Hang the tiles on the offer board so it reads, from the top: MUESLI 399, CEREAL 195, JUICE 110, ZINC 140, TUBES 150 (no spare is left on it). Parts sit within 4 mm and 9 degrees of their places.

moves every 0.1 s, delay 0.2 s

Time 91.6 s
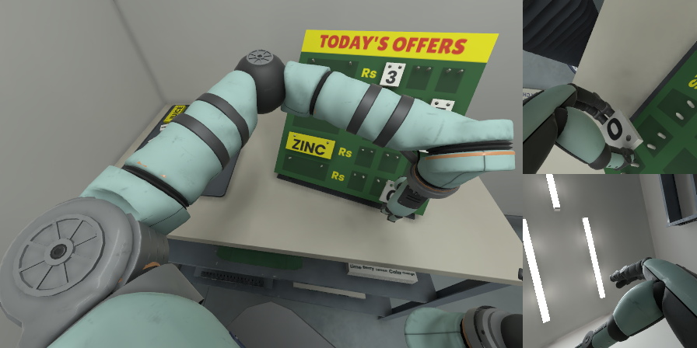C549 R557541255475411539574456448081t513490603i518589604m503590605e559626190 L567597314533567567534426558043t513489605i518434605m503433605e500538330 E539542

L512506501502498497500
L505503501501499498500
hold
hold
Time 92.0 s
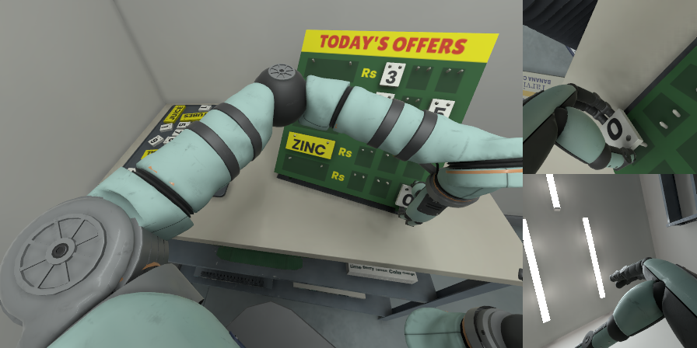C549 R557541255474411539574456448081t513490603i518589604m503590605e559626190 L573600314533564569529424558043t513489605i518434605m503433605e504541327 E539542

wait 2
L500499500
hold
L499499500
hold
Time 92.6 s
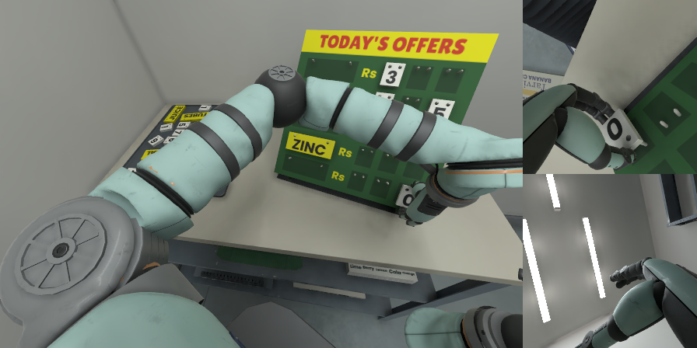C549 R558541255474411539574456448081t513490603i518589604m503590605e559626190 L573601315533564569528423558043t513489605i518434605m503433605e504541327 E539542

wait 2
L499500501
L500501502
L500501503500501500500
L500502503
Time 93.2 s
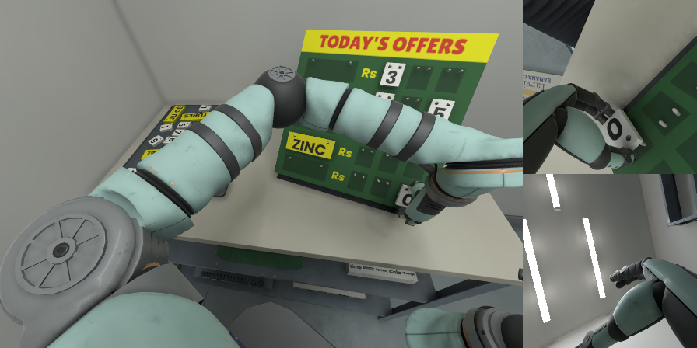C549 R558541255474411539574456448081t513490603i518589604m503590605e559626190 L574601315533564569528423558043t513489605i518434605m503433605e504542327 E539542

L501502503
L501502503
L501502503
L501502503
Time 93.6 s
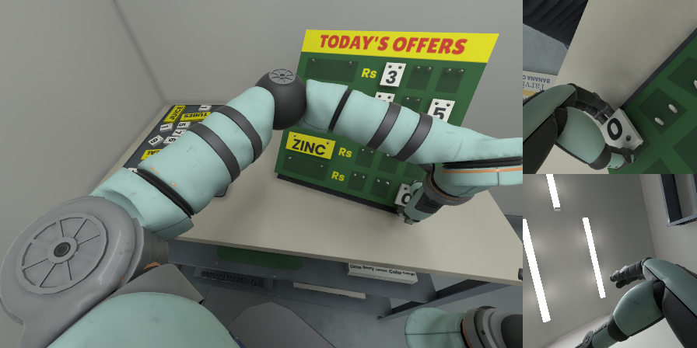C549 R557541255474411539574456448081t513490603i518589604m503590605e559626190 L574603317533564569529424558043t513489605i518434605m503433605e504543327 E539542

L501502503
L501502504
L501501503
L500500501
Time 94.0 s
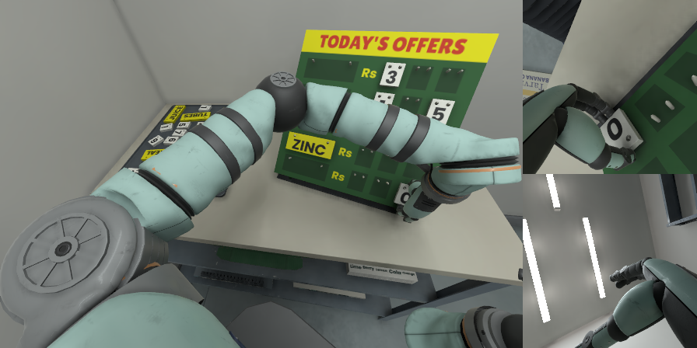C549 R557541255474411539574456448081t513490603i518589604m503590605e559626190 L575604319533564569528424558043t513489605i518434605m503433605e504544327 E539542

hold
hold
L498498499t500482497i500512499
Lt500492499i500505499m500503499
L499498499t500501500i500499500m500499500
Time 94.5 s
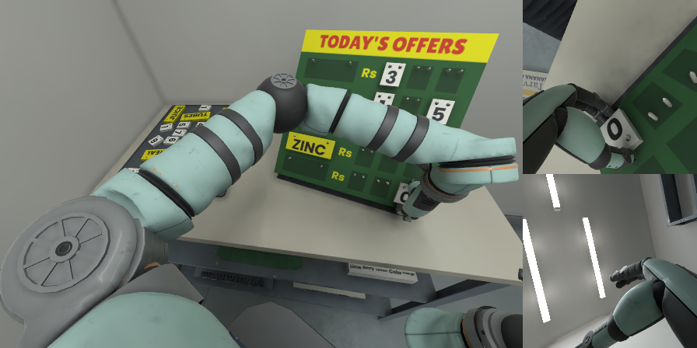C549 R557541255474411539574456448081t513490603i518589604m503590605e559626190 L575605319534564569529424558043t513489605i518434605m503433605e504544327 E539542

hold
Lt500501500i500498500m500498500
L499498499t500502500i500498500m500498500
L498496496t500503500i500496500m500496500
L496493493m500497500
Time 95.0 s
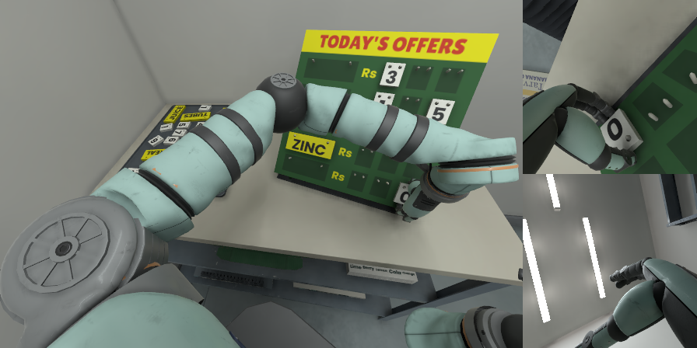C549 R557541255474411539574456448081t513490603i518589604m503590605e559626190 L575605319533564569528424558046t512491605i518432605m503431605e504544327 E539542

L494489490i500498500m500498500
L491485487
L483485490499502501500
L476487496497505503500
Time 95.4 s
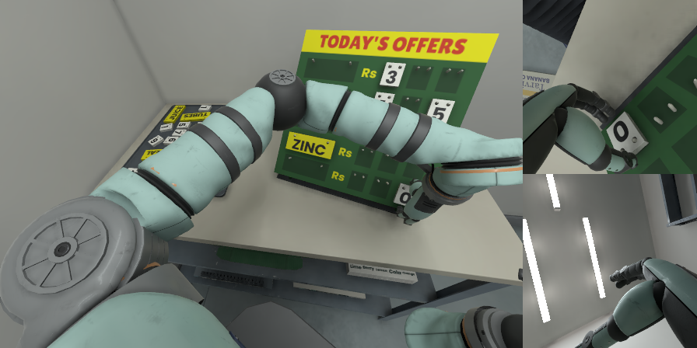C549 R557541255474411539574456448081t513490603i518589604m503590605e559626190 L574602316534564569529423558052t512493605i518428605m503428605e504542327 E539542

L466488503496508505500
L457489509495510507500
L449492514494513508500t500499500
L444494518493514509500
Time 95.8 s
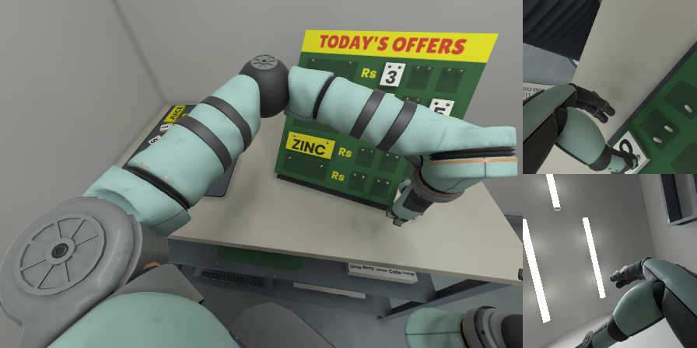C549 R557541255474411539574456448081t513490603i518589604m503590605e559626190 L564597314536568564536427558053t512494605i518428605m503428605e496538332 E539542

L442496521494515509500
L442497522494515509500
L443499522494515509500
L443500522495515509500
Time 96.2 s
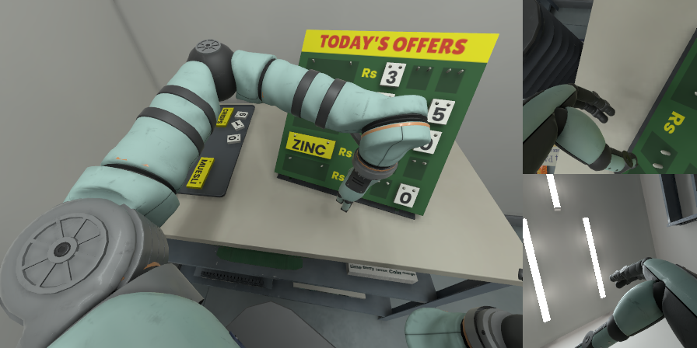C549 R558541255474412539573456448081t513490603i518589604m503590605e560626190 L541595321540577549556437554052t512493605i518428605m503428605e474533340 E539542

L443500522496514510500
L443501522496514510500
L443502522496515510500
L443502522496515510500
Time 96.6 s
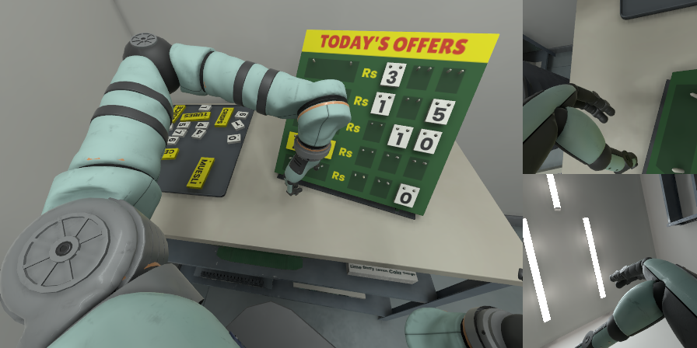C549 R558541255474412539573456448081t513490603i518589604m503590605e560626190 L515595330539586534574449544052t512493605i518428605m503428605e450529341 E539542

L444502522496515510500
L444503522497515510500
L444504522498515511500
L444505522497515512500
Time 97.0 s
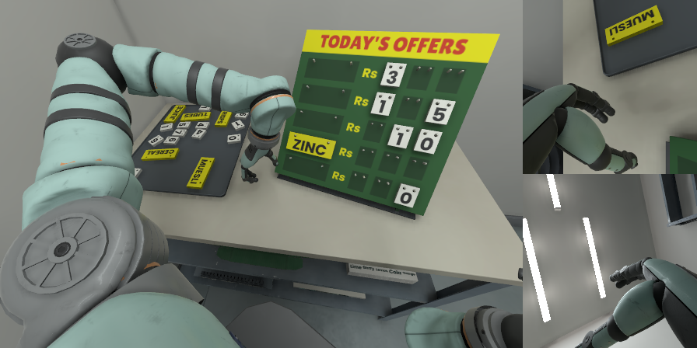C549 R558541255474412539573456448081t513490603i518589604m503590605e560626190 L490597340533592520589463527052t512493605i518428605m503428605e430526335 E539542

L445506522497516513500
L446507521497516513500
L450510519497514513500
L456512517498513512500
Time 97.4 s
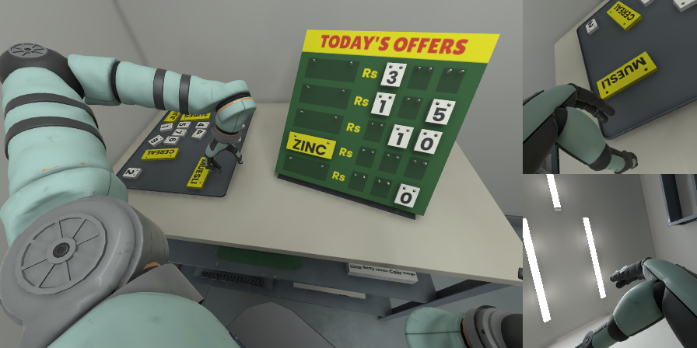C549 R558541255474412539573456448081t513490603i518589604m503590605e560626190 L466600349521597509597479506052t512493605i518428605m503428605e415526327 E539542

L466514513499511510500
L475515509499508508500
L483512506499505505500
L490508503499503503500
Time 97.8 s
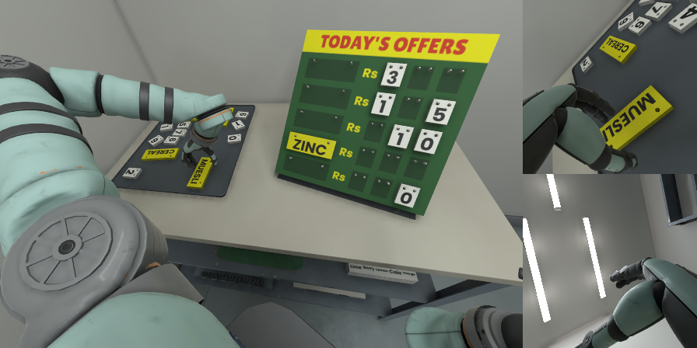C549 R558541255474412539573456448081t513490603i518589604m503590605e560626190 L446606357505600502599495488052t512493605i518428605m503428605e410527322 E539542

L496504501
L499500499
hold
hold
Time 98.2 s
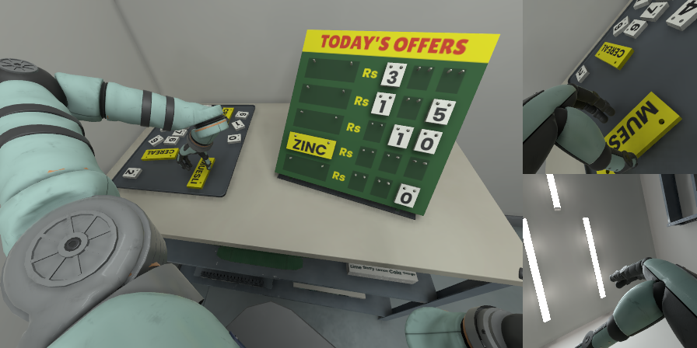C549 R558541255474412539573456448081t513490603i518589604m503590605e560626190 L441610359500600500598500482052t512493605i518428605m503428605e410528323 E539542

hold
hold
hold
L501498498
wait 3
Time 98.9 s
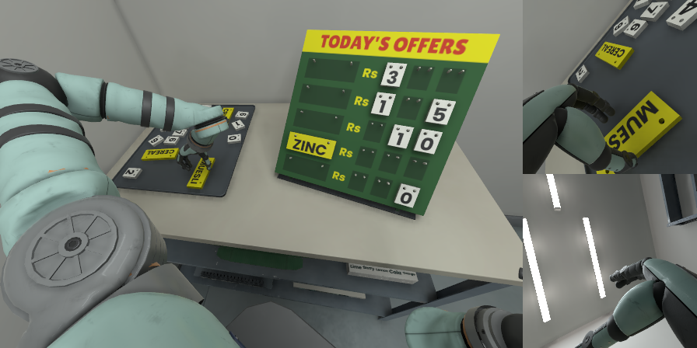C549 R558541255474412539573456448081t513490603i518589604m503590605e560626190 L441610359500600500598500482052t512493605i518428605m503428605e410528323 E539542

L500502499t500503500i500498500m500498500
L500506499501500501500
L500507499i500498500
L500506499500500500500
L500505499
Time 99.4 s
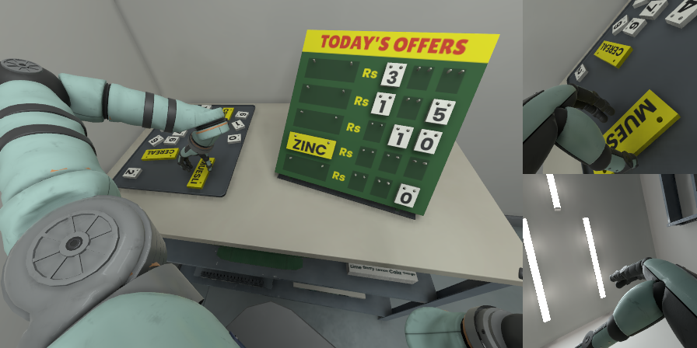C549 R558541255474412539573456448081t513490603i518589604m503590605e560626190 L441612359500600500598500482055t512494605i518427605m503427605e410529324 E539542

L500503498
L500501498
hold
L501499499
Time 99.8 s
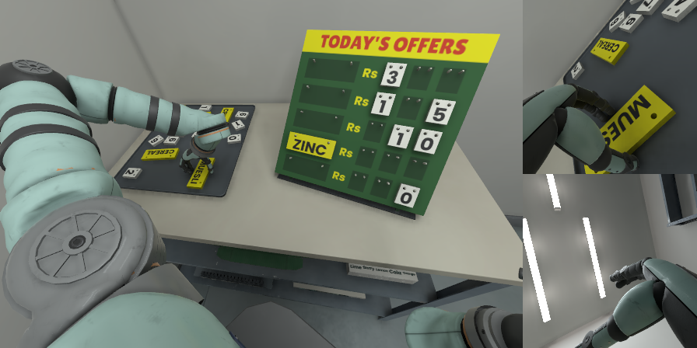C549 R558541255474412539573456448081t513490603i518589604m503590605e560626190 L441615359500600500598500482056t512495605i518426605m503426605e411530325 E539542

hold
L500498499
hold
Lt501498500i500503500m500503500
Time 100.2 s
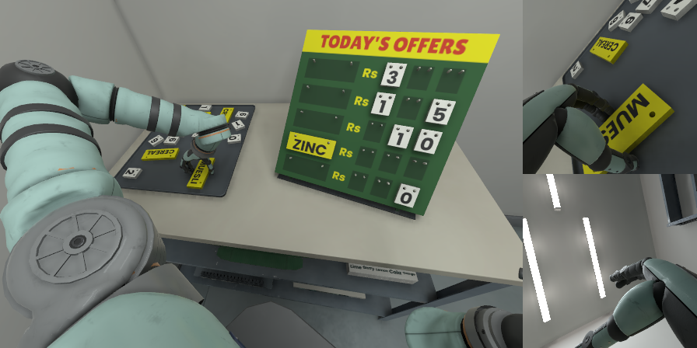C549 R558541255474412539573456448081t513490603i518589604m503590605e560626190 L441615359500600500598500482057t512495605i518426605m503426605e412530325 E539542

L500499498t501495500i500505500m500505500e504497502
Le504497502
L500499499t500495500i500505500m500505500
L500499499t500496500i500505500m500505500
L500497499t500496500i500505500m500505500
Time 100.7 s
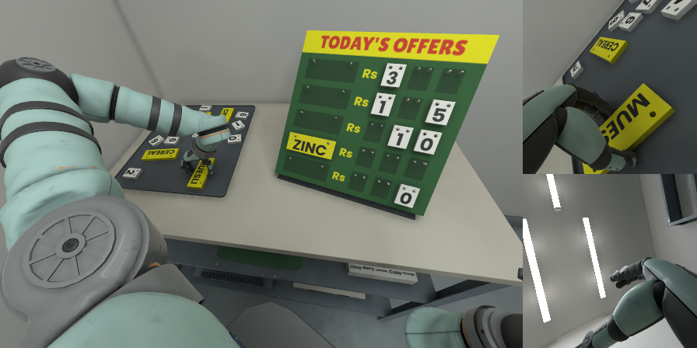C549 R558541255474412539573456448081t513490603i518589604m503590605e560626190 L441616359500600500598500482049t513492605i518431605m503430605e412529325 E539542

L500494499t500501500i499500500m500505500
L500489499t500493500i500503500m500501500
L501486498t501485498i500508499m500502499
L507482499501497498500t501478497i500512498m500504499
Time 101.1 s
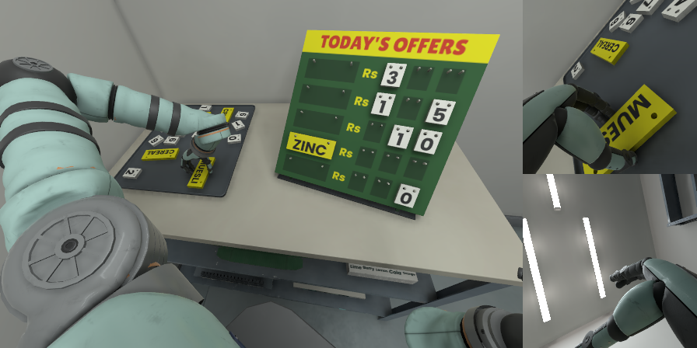C549 R558541255474412539573456448081t513490603i518589604m503590605e560626190 L441614359500600500598500482046t513492605i517433605m503434605e411528324 E539542

L515478500503494495500t501480497m500506499
L524473501504490491500t501480496i499514497m500509498
L531470502505486489500
L539466503506483487500
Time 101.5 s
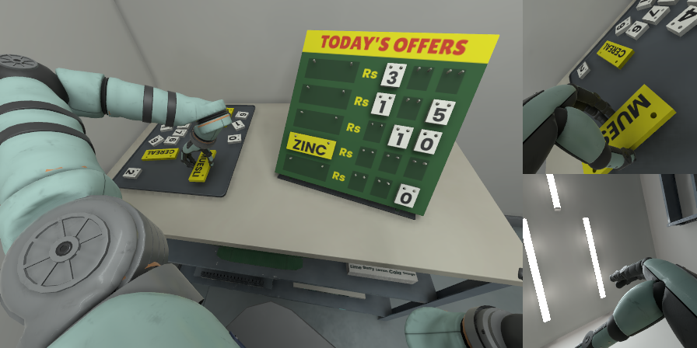C549 R558541255474412539573456448081t513490603i518589604m503590605e560626190 L446606359505600503599495489043t513489605i518434605m503433605e411527323 E539542

L545464503506482485500i500513498m501507499
L547463503506481485500
L547463503506481485500
L547464503506481486500
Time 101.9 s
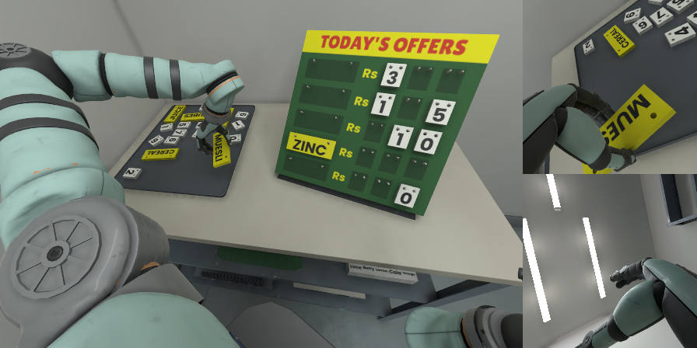C549 R558541255474412539573456448081t513490603i518589604m503590605e560626190 L465592362523596516596475514043t513489604i517434605m503434605e414525325 E539542

L547464503506481487500
L548464503506482487500
L548464503506482487500
L548464504506482488500
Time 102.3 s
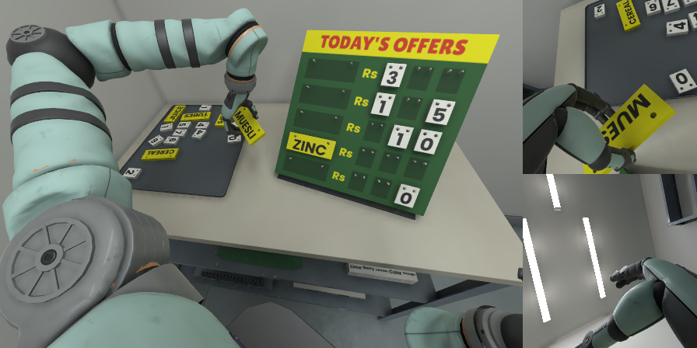C549 R558541255474412539574456448081t513490603i518589604m503590605e560626190 L486576364535587534581454537043t513489604i518434605m504433605e423521330 E539542

L549465505506482489500
L550467506506482489500e539491508
L551469507506482488500e540490505
L548475510506484489500e539495504
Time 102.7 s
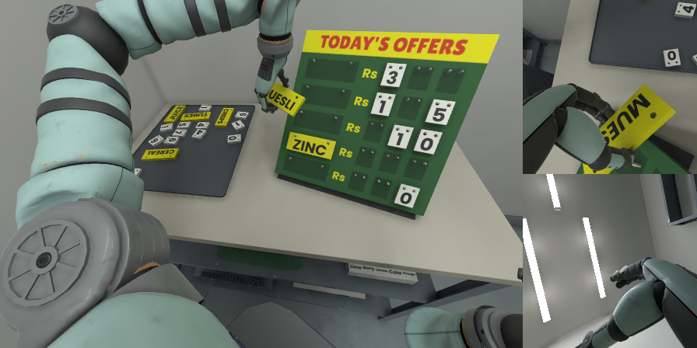C549 R558541255474412539574456448081t513490603i518589604m503590605e560626190 L508560368537577551558437552043t513489604i518434605m504433605e437518335 E539542

L543483512505486491500
L535491514504490493500
L527497514504493494500
L518500511503495496500
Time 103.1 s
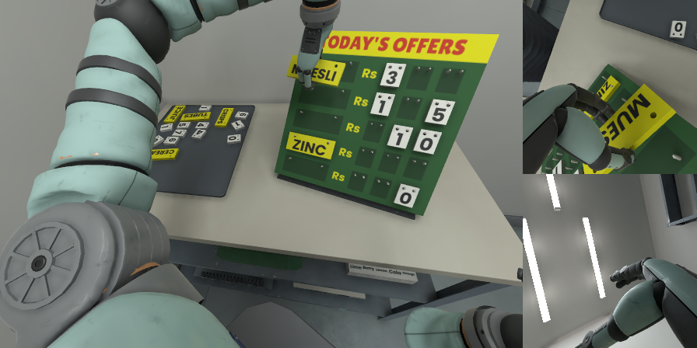C549 R558541255474411539574456448081t513490603i518589604m503590605e559626190 L530551374534568566534426559043t513489604i518434605m504433605e458516337 E539542

L510502507
L504501503501500499500
L500499500501500499500
hold
